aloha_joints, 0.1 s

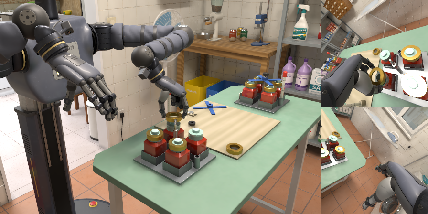R joints 78 59 -49 120 -103 90 -145, 490 -224 287, 1 0 -100, 94 34 0, 96, tips 15 -12 123, 21 106 124, 4 106 125, -13 107 122, -28 104 102. L joints 90 36 -93 123 54 -103 113, 487 136 136, 0 0 -100, -87 -50 0, 33, tips 14 -13 124, 15 -78 125, 6 -45 62, -11 -43 56, -22 -42 50. Torso joints 689. Base. Camera 990 -634 557, -54 74 -39, 81 59 -1
[1.569, 0.633, -1.631, 2.139, 0.945, -1.799, 1.976, 0.35, 0.014, -0.013, 0.124, 0.015, -0.078, 0.125, 0.006, -0.045, 0.062, -0.011, -0.043, 0.056, -0.022, -0.042, 0.050, 1.362, 1.029, -0.849, 2.096, -1.798, 1.577, -2.525, 1.00, 0.015, -0.012, 0.123, 0.021, 0.106, 0.124, 0.004, 0.106, 0.125, -0.013, 0.107, 0.122, -0.028, 0.104, 0.102, 0.689, 0.000, 0.000, 0.000]

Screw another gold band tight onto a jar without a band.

[1.563, 0.635, -1.634, 2.138, 0.939, -1.793, 1.975, 0.18, 0.016, -0.036, 0.121, 0.017, -0.055, 0.120, 0.006, -0.045, 0.062, -0.011, -0.043, 0.055, -0.021, -0.042, 0.050, 1.362, 1.028, -0.849, 2.095, -1.799, 1.578, -2.525, 1.00, 0.015, -0.012, 0.123, 0.021, 0.106, 0.124, 0.004, 0.106, 0.125, -0.013, 0.107, 0.122, -0.028, 0.104, 0.102, 0.689, 0.000, 0.000, 0.000]
